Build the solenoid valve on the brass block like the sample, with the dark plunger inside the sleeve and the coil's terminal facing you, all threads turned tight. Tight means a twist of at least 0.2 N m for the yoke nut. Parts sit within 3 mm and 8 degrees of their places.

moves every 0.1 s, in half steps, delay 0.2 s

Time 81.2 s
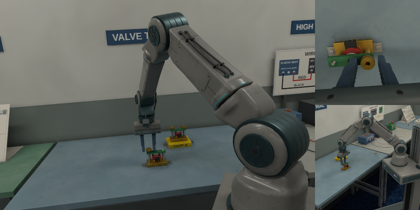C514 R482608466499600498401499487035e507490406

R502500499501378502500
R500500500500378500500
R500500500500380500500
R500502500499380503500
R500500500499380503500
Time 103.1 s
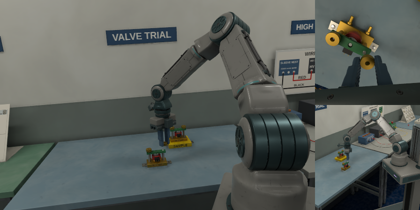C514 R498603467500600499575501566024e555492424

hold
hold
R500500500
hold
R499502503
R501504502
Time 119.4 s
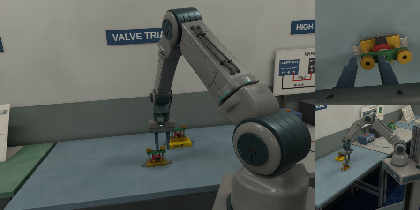C514 R497607467498600498401498484035e517486410

R499500498501378502500
R501500497501380502500
R502500499501380502500
R500502500501378504500
R500502500501378504500
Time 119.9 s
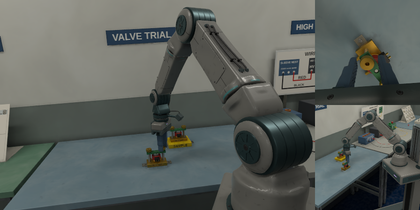C514 R497607467499600498470497405035e527486414

R500500500501378502500
R500500500503378501500
R500500500503378501500
R500500500501378502500
R500500500501378502500
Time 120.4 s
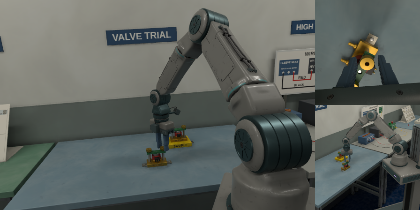C514 R497607467499600498572500431035e538488419

R500500500501378502500
R499500498501378502500
R498500501501378502500
R500502500501388502500
R500502500501428502500
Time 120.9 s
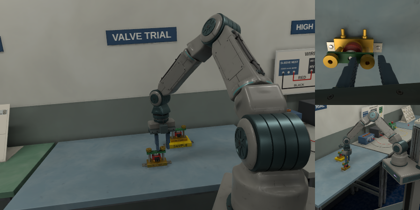C514 R497607467499600499597501524035e548492424

hold
hold
R500498500500500500500
hold
R500500500
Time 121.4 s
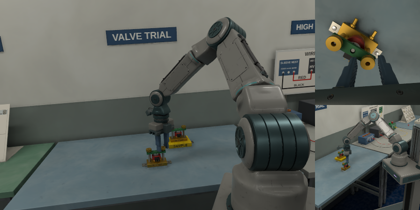C514 R497607467499600499571502571035e553495426

R500500500500508500464
R500500500500550500500
R500500500500596500500
R500500500500618500500
R500500500499622498500
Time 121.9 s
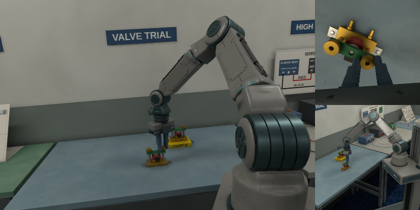C514 R497607467499600499585502552024e552494426

R500500500497622499500
R500498500499622498500
R502498499499622498500
R502498499499622498500
R502498499499622498500
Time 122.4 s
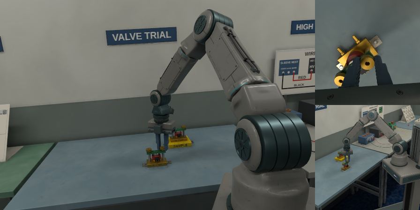C514 R497608467498600499585501447024e542489421

R502498499497622499500
R504498499497622497500
R503498497497622497500
R503498497497622497500
R503498497497622499500
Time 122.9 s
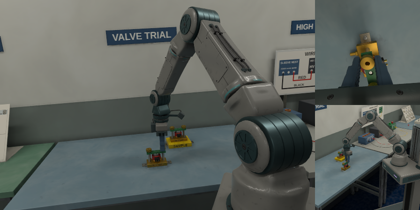C514 R497608468498600500490500400024e531486416

R503498497497622499500
R502498495497622499500
R502498495497622499500
R502498495497622499500
R502498495497622499500
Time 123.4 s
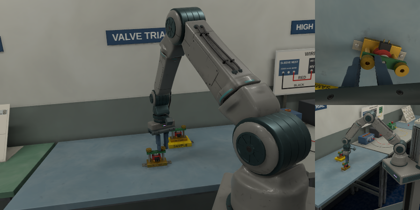C514 R497608468499600500406499465024e520486410

R501496496497622499500
R500496494497622499500
R500496494497622499500
R500496494497622499500
R498496494497622499500e467512484
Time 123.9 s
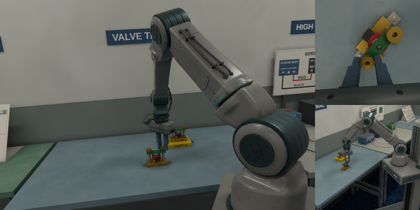C514 R497608468499600500427500568024e509488406

R498496494498622501500
R499496496498622501500
R499496496498622501500
R499496496497622499500
R497496497497622499500
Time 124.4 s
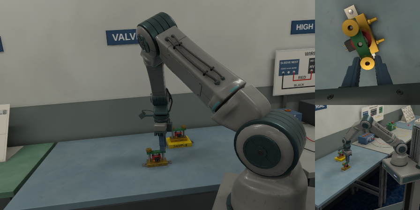C514 R497608467499600500529501596024e499492401

R497496497498622501500
R497496497498622501500
R497496497498614501500
R499496496498572501500
R499496498500528500500
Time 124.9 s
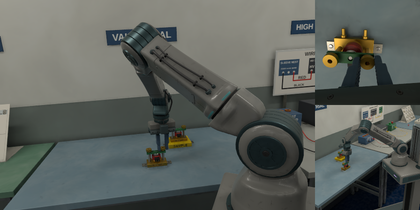C514 R497608467499600499599501516024e489498397

hold
hold
R499496498500450500512
R499496498500404500500
R499496498500382500500
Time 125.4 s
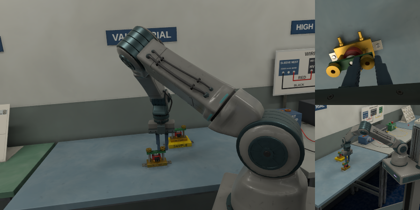C514 R497608467499600499600501497024e487500395

R500500500500380500500
R500500500501380502500
R502500499501382502500
R502500499503382501500
R500500500502382499500
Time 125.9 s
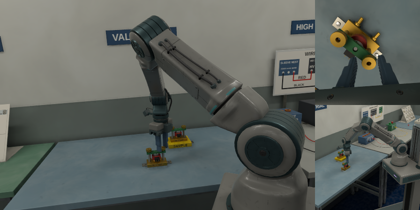C514 R497608467499600499560502580036e495494399

R500500500500382500500
R500500500500382500500
R500500500500382500500
R500500500501382502500
R500500500501384502500
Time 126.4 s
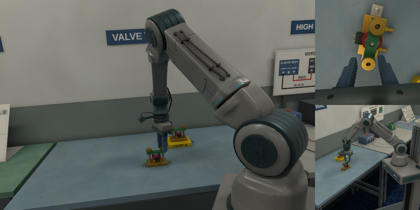C514 R497608467499600499449500586036e505489404

R503500501503384501500
R500500500502382499500
R500500500500382500500
R500500500500382500500
R500500500500382500500
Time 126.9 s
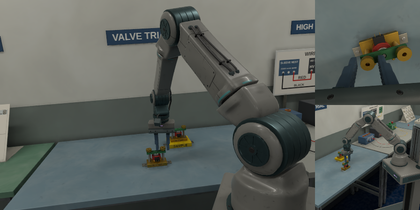C514 R497608467499600500400499496036e516486408

R499500498501382502500
R500500500501384502500
R501500502503384501500
R500500500502382499500
R499500498500382500500
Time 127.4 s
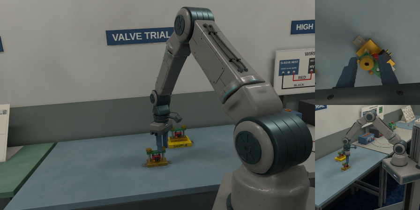C514 R497608467498600499455499411036e526486413

R500500500500382500500
R500502500501382502500
R500500500501382502500
R500500500503382501500
R500500500503382501500
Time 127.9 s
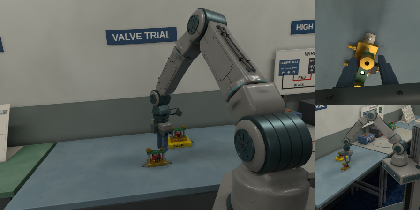C514 R497608467498600499558500418036e536487418

R499502498500384500500
R500500500500392500500
R501500502501430502500
R500500500501472502500
R497500499500496500500
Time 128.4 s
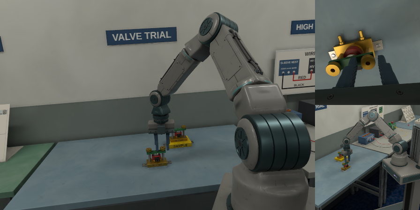C514 R497608467499600499600501506036e546491423

hold
hold
R502500499500548500464
R502500499500596500500
R498498501499616498500
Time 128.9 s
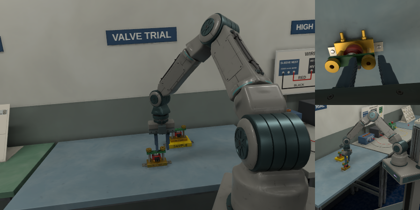C514 R497608467499600499600502508036e547492424

R500498500497618499500
R500498500499618498500
R500498500499618498500
R499496498497618499500
R501496497497618499500
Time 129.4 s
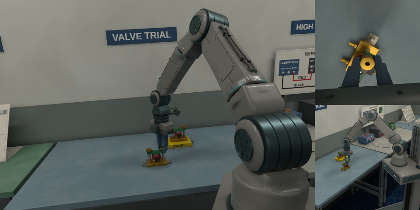C514 R497608467498600499556500417024e538488419

R501496497497618499500
R501496497497618499500
R501496497497618499500
R501496496496618499500
R501496496496618499500
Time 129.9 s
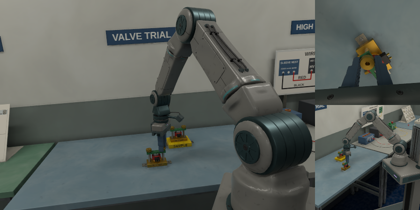C514 R497608468498600500454499411024e528486414

R501496496496618499500
R501496496496618499500
R500496494497618499500
R500494494497618499500
R500494494497618499500
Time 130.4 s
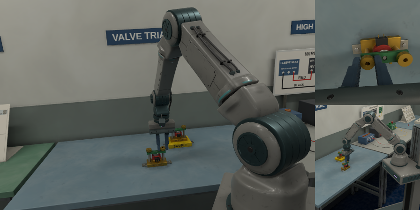C514 R497608468498600499400498498024e517486410

R498494494498618501500
R498494494498618501500
R498494494498616501500
R498494494498616501500
R498494494496618499500
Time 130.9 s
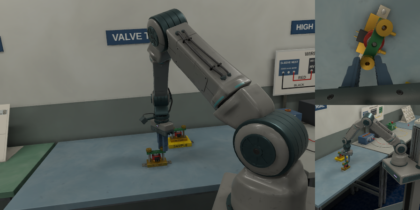C514 R497608468499600500451499587024e507489405

R499494496497614499500
R499494496498588501500
R499494496500558500500
R501500497500484500500
R501500497
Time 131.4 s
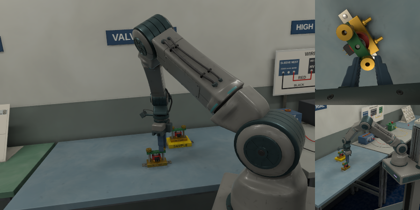C514 R497608468498600500539501592024e497493400

hold
hold
hold
R499500498499516498500
R499500498498536501500
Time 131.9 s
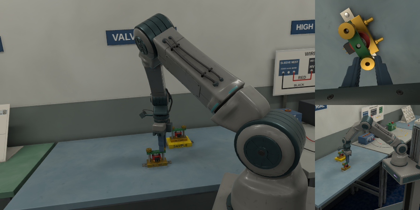C514 R497608468498600500529501596023e498492400

R499500498498546501500
R501500497498546501500
R499500498500536500500
R499500498500526500500
R499500498500518500500
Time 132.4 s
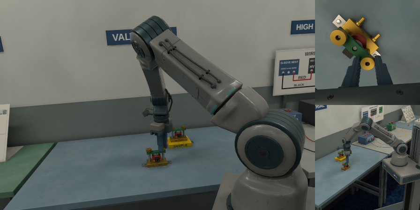C514 R497608468498600499557501582024e495494399

R499500498498514501500
R499500498498510501500
R499500498500506500500
R499500498500504500500
hold
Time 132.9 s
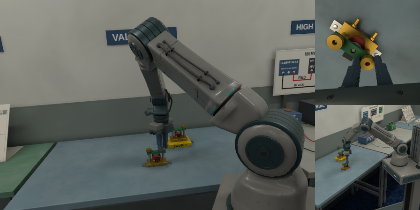C514 R497608468499600500566501575023e494495399

hold
R499500498500502500512
hold
hold
hold
hold
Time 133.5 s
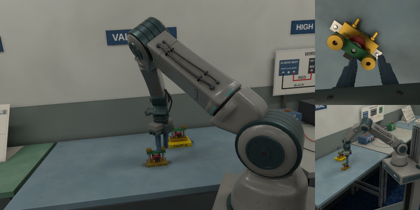C514 R497608467499600500567501574035e494495398

hold
R500486500500500500514
R502468499
R502440495
R506418487
R517410464
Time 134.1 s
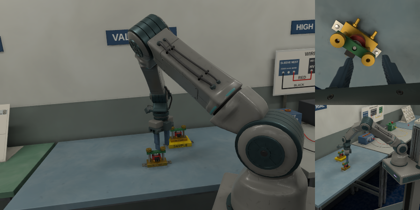C514 R497604467499600500567501574049e494493397

R530418440
R536436423
R536454423
R530472440
R520484461
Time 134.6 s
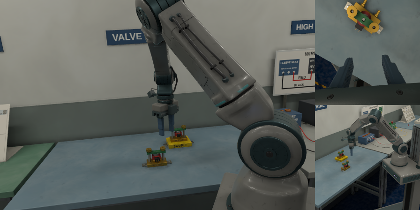C514 R502585456498600500567501574049e502478383

R508494482497500499500
hold
R500500500
hold
hold
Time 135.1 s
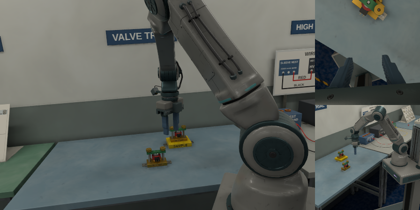C514 R507581447499600499567501574049e507471375

hold
hold
hold
hold
hold
